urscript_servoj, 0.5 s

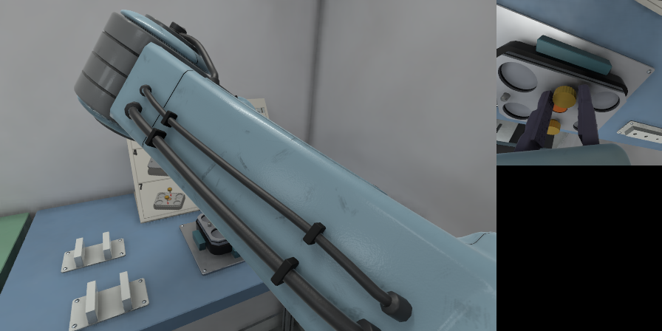R joints -25 67 -64 82 37 84 76, 655 -66 59, -1 1 -100, 55 -84 -1, 31. Torso joints 539. Base. Camera 135 170 361, 83 -43 -34, -46 -89 1
servoj([-0.4447, 1.1659, -1.1193, 1.4319, 0.6514, 1.4664, 1.3335])
rq_move(144)
set_torso([0.539])
set_base([0.000, 0.000, 0.0000])

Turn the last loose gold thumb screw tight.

servoj([-0.3519, 1.0358, -0.8277, 1.3986, 0.4568, 1.2695, 0.4415])
set_base([0.000, 0.000, -0.0002])
